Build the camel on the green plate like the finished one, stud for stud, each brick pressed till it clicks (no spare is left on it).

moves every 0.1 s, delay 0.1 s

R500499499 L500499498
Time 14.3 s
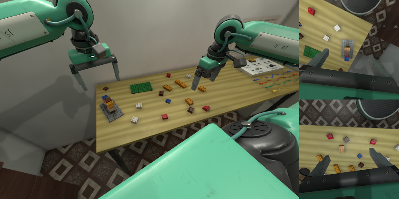C547 R560581350500600500414500449110e641539305 L454567333500600501415501448110e383527274

B501501496
B503504486
B505508471
R499499498 L499499499 B508511457
B511514445
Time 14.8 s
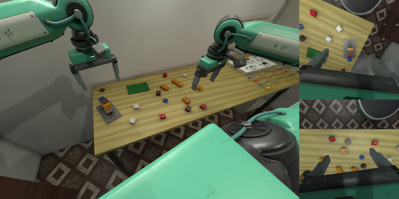C547 R560581350500600500414500449110e640539308 L454567333500600501415500448110e383527272

B513517436
B514518428
B515519424
B516520422
R500499499 B515519425
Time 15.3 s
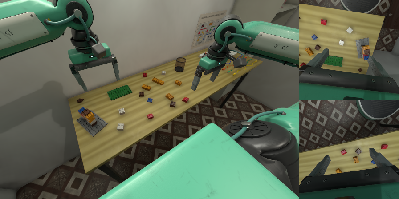C547 R560581350500600500414500449110e640539309 L454567333500600500415500448110e383527271

B514518429
B512516437
B510514448
B508510460
B505506474
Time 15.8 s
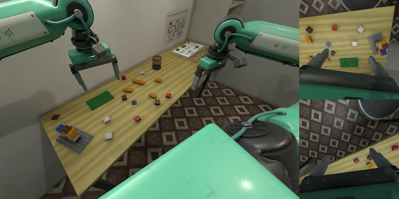C547 R560581350500600500414500449110e641539307 L454567333500600500415500448110e383527273

hold
hold
hold
hold
hold
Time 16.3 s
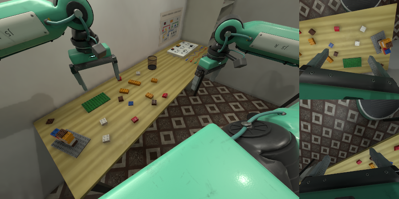C547 R560581350500600500414500449110e641539305 L454567333500600501415500448110e383527274

hold
hold
hold
R491506502500502500460 L499508505500501500460
R481514506500504500460 L498519514500501500460
R469524512500507500460 L498533525500502500460
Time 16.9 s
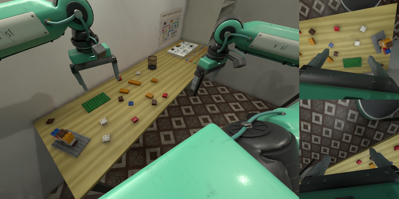C547 R559582350500600500414500449109e640540308 L454568334500600501415500448098e383528275

R461530515500511500461 L497541532500503500472
R457534516500514500500 L497545535500505500500
R455534516501516500500e456562547 L496546536501506500500
R454534515501517500500e460539537 L497546535501506500500
R454533515501518500500e462523532 L497546535501506500500
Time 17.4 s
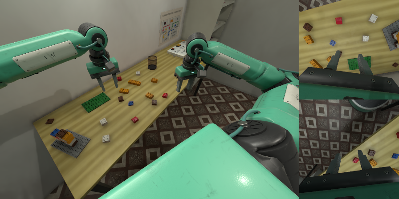C547 R540598358500600499405500468048e624572332 L453589350500600500411500454048e389540282

R455534516501517500500e461524528 L497547536501506500500
R455535517501516501500e460521525 L497547536501505500500
R456534516500515501500e463519521 L497545535501504500500
R460531515500513501500e463517518 L498541532501504500500
R469524511501508501500 L498532525501503500500
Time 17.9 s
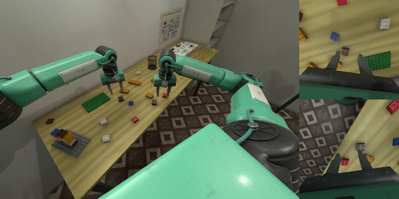C547 R517617366501600500400501498048e604584347 L451614369500600499407500462048e401554291

R479517507501505500500 L498522517501502500500
R489508503 L499509509
L500502502
hold
hold
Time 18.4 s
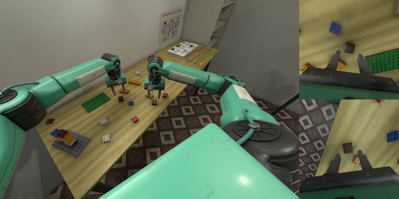C547 R507625370501600500400501507048e595589350 L451624377500600500406500466048e409561294

hold
hold
R500498499 L500498498
R500497499
hold
hold
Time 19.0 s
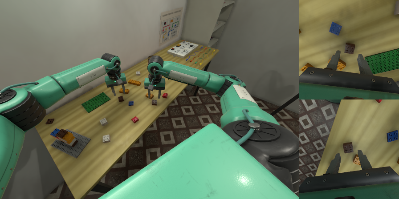C547 R507625370500600500400500507048e595589350 L451624377500600500406500465048e408561294

hold
L499507497
R500499498 L499516497
L499523497
L500523498
L500520498
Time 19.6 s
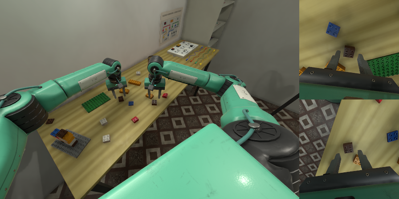C547 R507625370500600500400500507048e595589350 L450631377500600500406500465048e408564294

L500513498500500500460
L499505499500500500460
L499501499500500500460
L499500499501500500490
L499498498500500500490
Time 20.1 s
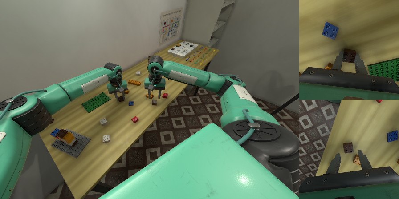C547 R507625370500600500400500507048e595589350 L450636377500600500406500466031e409567294

L497488498500499500490
L491477499500497500500
L473473498500491500500
L455476496500484500500
L441483496500477500500
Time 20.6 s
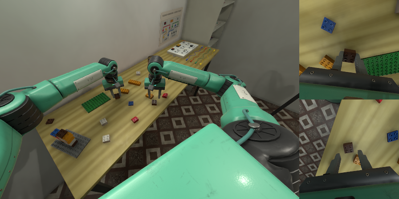C547 R507625370500600500400500507048e595589350 L443628376500600500410500457031e405563293

L439489497500475500500
L443497497500477500500
L451503496500482501500
L468510497500490501500
L486514498
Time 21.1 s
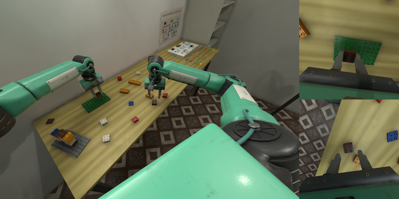C547 R507625370500600500400500507048e595589350 L415626375500600500432500427031e391561285

L498510499
hold
hold
hold
R500507498 L499506497
R501516497500501500500 L499512497
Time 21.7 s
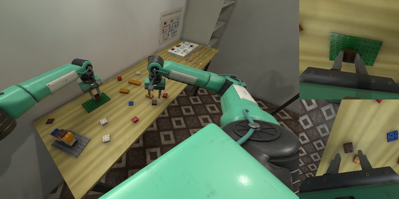C547 R507625370500600500400500507048e595589350 L413629375500600500432499426031e391563285

R502523497500502500500 L499512498
R501524497 L500507499
R501520498 L499502498
R500513499 L499501497
R499506499 L500501497
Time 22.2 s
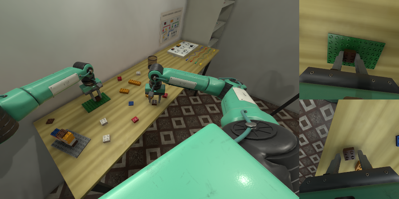C547 R508635369500600500400500508048e597592348 L413633375500600500432500426031e390565285

R499501499500500500460 L501502497
R500499499500500500460 L501507498
R500499499500500500464 L500512499
L500516499
R499500500 L500518499
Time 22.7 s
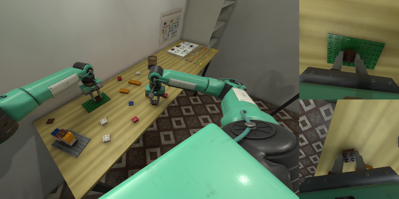C547 R508637370500600500400500508031e597592349 L413634375500600500432500426031e390566285

L500511499
L500500498
L500499498
hold
hold
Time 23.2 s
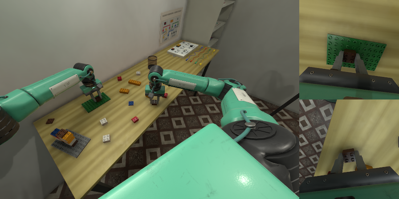C547 R508637370500600500400501508031e597592348 L413635374500600500432500426031e390566285

L500499498500500500517
hold
hold
hold
R498492499 L499492499
R495481499 L498481498
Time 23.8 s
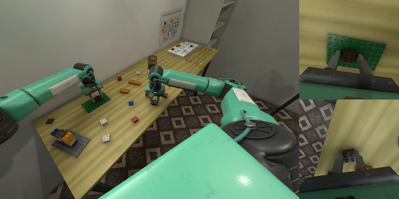C547 R508637369500600500400501508031e597592348 L413635374500600500432500426048e390566284

R481475498500502500500 L492470492
R461477496500505500500e461500519 L482463482
R445485495500508500500e447499523 L470465473
R438491496501510500500e442492523 L461472466
R436495496501511500500e439493519 L457481462
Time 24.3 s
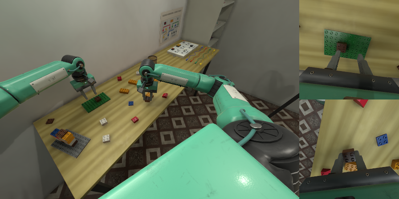C547 R494628368500600499401500515031e583591355 L406621368499600500432500426048e381558278

R436495495501512500500e438492515 L457486460
R437496495500513501500e439491511 L456488460
R437496496500514501500e438493506 L456489460
R437496496501514501500 L455490460
R436497495501514500500 L455490460
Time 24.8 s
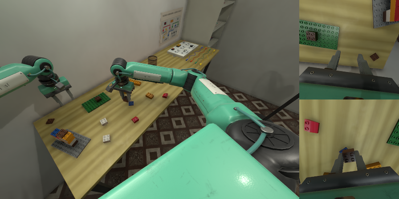C547 R461626367500600499407501537031e552587362 L384613348500600501432500426048e362554257

R436496496501514501500 L456489461e479494461
R436496496501514501500 L459489462
R437496496501513501500 L466491468
R437497496500511501500 L474493476
R440499497500510501500 L485496485
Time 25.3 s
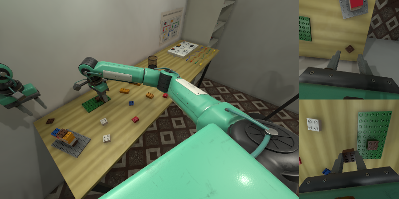C547 R428624365501600500419501558031e519584357 L363608329500600501432500426048e352551236

R446503498501508501500
R460509498501505501500
R479514499
R494514501
hold
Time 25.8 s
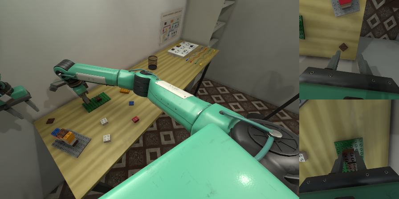C547 R404628363501600500426501567031e495579346 L359608325500600500432500426048e351551232

R502501500
L500499499500500499500
hold
hold
L502498500
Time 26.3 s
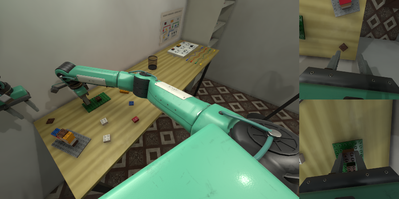C547 R404630363500600500426500567031e495580345 L359608325501600500432501426048e351551232

hold
R503499500 L503498501
L503498501
L503498501
hold
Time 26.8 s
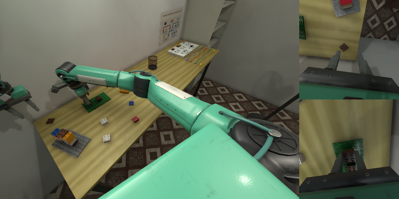C547 R404630364500600500426500567031e495580345 L359607326501600500432501427048e351551233

hold
hold
R502507499500501500500
R502514499500502500500
R502514499
R501507500
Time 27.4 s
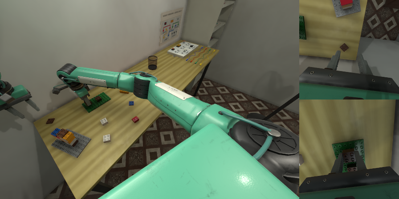C547 R404633363501600500427501568031e495582345 L359607326501600500432501427048e351551233

R501501499
R501499497
R502499498
R503500500
R502505501
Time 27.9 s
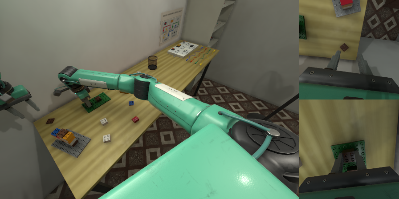C547 R404635363501600500427500569031e495583345 L359607326501600500432501426048e351551233

R501510501
R501514500
R501513500
R501507500
R501501500
